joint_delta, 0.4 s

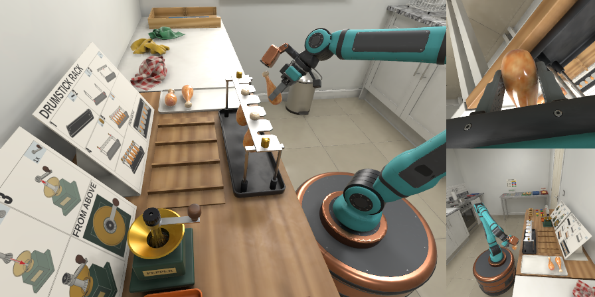R joints 61 -26 129 31 55 -24, 342 -316 933, 56 -15 -82, 66 67 34, 44. Camera 798 410 1394, -25 -71 -65, -95 33 1

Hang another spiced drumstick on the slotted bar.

R477468548638404273493
